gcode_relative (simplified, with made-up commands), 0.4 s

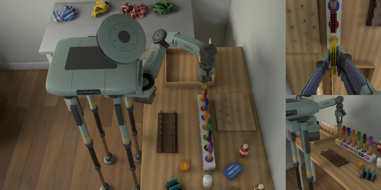R 579 77 208, 1 0 -100, -100 1 -1, 13. Base. Camera 363 -1213 1680, -8 63 -77, 100 3 -7

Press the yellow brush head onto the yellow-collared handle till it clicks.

G91 G1 X-1.0 Y-0.1 Z-2.7 A0.0 B0.0 C0.0 S7.5
